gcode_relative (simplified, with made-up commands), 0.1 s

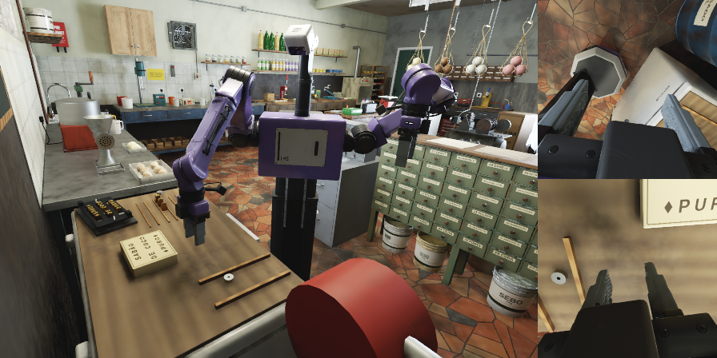R 522 -304 103, 0 -1 -100, -66 -75 1, 44. L 400 290 338, 1 0 -100, 87 -50 1, 94. Base. Camera 1220 -46 562, -93 -6 -36, -8 100 3

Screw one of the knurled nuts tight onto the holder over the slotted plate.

T1 G91 G1 X14.4 Y22.9 Z-0.5 A0.0 B0.5 C5.5 S43.6
